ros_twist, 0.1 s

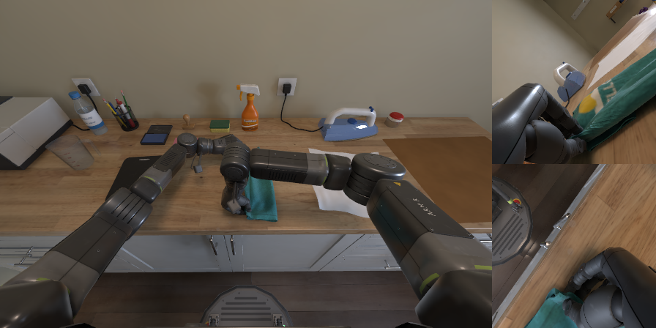R 360 -3 939, 1 -57 -82, 4 82 -57, 1, tips 16 42 122, 21 57 125, 4 57 124, -13 53 122, -28 55 109. L 603 15 940, 24 -57 -79, -7 80 -60, 0, tips 14 -37 125, 18 -53 126, 3 -53 126, -13 -47 122, -28 -49 110. Base. Head 0 48. Camera 72 1 1481, 67 0 -74, 0 -100 0

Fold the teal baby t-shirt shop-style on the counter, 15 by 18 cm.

right_twist: {linear: {x: 0.000, y: 0.010, z: 0.030}, angular: {x: 0.00, y: 0.00, z: 0.00}}
right_gripper: {position: 0.000}
right_thumb: {thumb_x: 0.000, thumb_y: 0.000, thumb_z: 0.000}
right_index: {index_x: 0.000, index_y: 0.000, index_z: 0.000}
right_middle: {middle_x: 0.000, middle_y: 0.000, middle_z: 0.000}
right_ring: {ring_x: 0.000, ring_y: 0.000, ring_z: 0.000}
right_little: {little_x: 0.000, little_y: 0.000, little_z: 0.000}
left_twist: {linear: {x: 0.000, y: 0.020, z: 0.030}, angular: {x: 0.00, y: 0.00, z: 0.00}}
left_gripper: {position: 0.000}
left_thumb: {thumb_x: 0.000, thumb_y: 0.000, thumb_z: 0.000}
left_index: {index_x: 0.000, index_y: 0.000, index_z: 0.000}
left_middle: {middle_x: 0.000, middle_y: 0.000, middle_z: 0.000}
left_ring: {ring_x: 0.000, ring_y: 0.000, ring_z: 0.000}
left_little: {little_x: 0.000, little_y: 0.000, little_z: 0.000}
cmd_vel: {linear: {x: 0.000, y: 0.000}, angular: {z: 0.00}}
head: {pan: 0.00, tilt: 0.00}
